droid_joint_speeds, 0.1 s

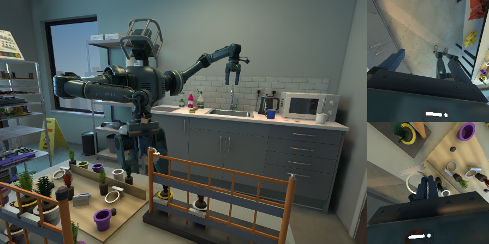R joints 85 58 -92 98 85 -84 55, 473 -310 213, 1 -1 -100, -27 -96 1, 5. L joints -20 125 32 89 123 -97 17, 419 404 485, 0 0 -100, 0 -100 0, 110. Torso joints 477. Base. Camera 1038 -670 482, -68 70 -22, 71 70 3

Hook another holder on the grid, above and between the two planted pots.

[0.09, -0.93, -0.05, -1.05, -0.24, -0.16, 1.43, 1.00, 0.00, 0.00, 0.00, 0.01, 0.00, 0.01, 0.01, 0.00, 0.004, 0.000, 0.000, 0.00]
